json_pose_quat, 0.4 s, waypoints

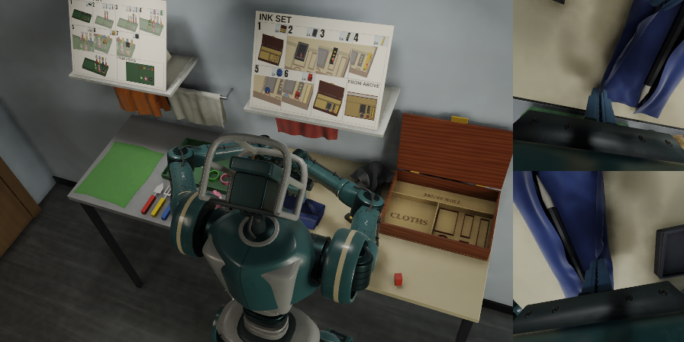R 459 80 35, -1 1 -100, 100 -5 -1, 2. L 498 218 27, 0 0 -100, -100 0 0, 2. Base. Camera -568 -419 1512, 56 36 -75, 39 -91 -15
{"right": {"position": [0.459, 0.080, 0.035], "rotation": [0.004, -0.726, -0.688, 0.001], "gripper": 0.002}, "left": {"position": [0.498, 0.218, 0.027], "rotation": [0.002, 0.708, -0.706, 0.000], "gripper": 0.002}, "base": [0.000, 0.000, 0.000]}

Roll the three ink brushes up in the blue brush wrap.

{"right": {"position": [0.484, 0.075, 0.062], "rotation": [0.005, -0.731, -0.683, 0.001], "gripper": 0.000}, "left": {"position": [0.498, 0.218, 0.054], "rotation": [0.002, 0.708, -0.706, 0.001]}, "base": [0.000, 0.000, 0.001]}
